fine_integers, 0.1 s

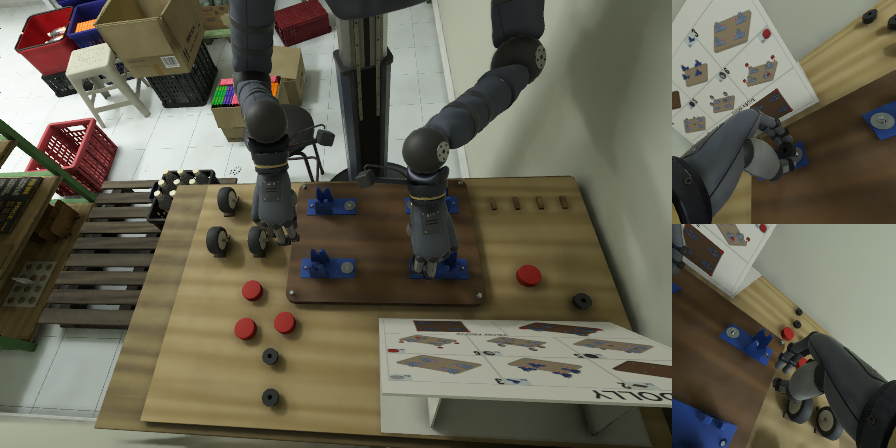R 435 -315 954, 1 0 -100, 95 -30 1, 12, tips 15 33 125, 24 60 125, 6 60 125, -10 41 66, -21 39 60. L 561 -92 927, 0 0 -100, -99 15 0, 22, tips 15 -28 125, 24 -63 126, 6 -66 125, -10 -43 56, -22 -42 51. Camera 801 -253 1548, -51 4 -86, 25 96 -11
43493,-31457,95441,25276,18608,86,1242,1512,3294,12479,2366,6025,12530,637,6048,12548,-1002,4065,6629,-2126,3852,5977,56096,-9153,92672,20448,-23848,-63,2153,1514,-2783,12458,2402,-6303,12560,602,-6569,12543,-1002,-4303,5600,-2193,-4169,5061

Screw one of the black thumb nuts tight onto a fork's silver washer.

43498,-31430,95443,25277,18608,82,1231,1525,3296,12483,2379,6014,12557,634,6025,12581,-1007,4085,6630,-2100,3842,5972,56148,-9144,92557,20450,-23837,-60,657,1518,-3907,12229,2321,-5976,12459,555,-5865,12322,-1019,-4288,5586,-2155,-4171,5052
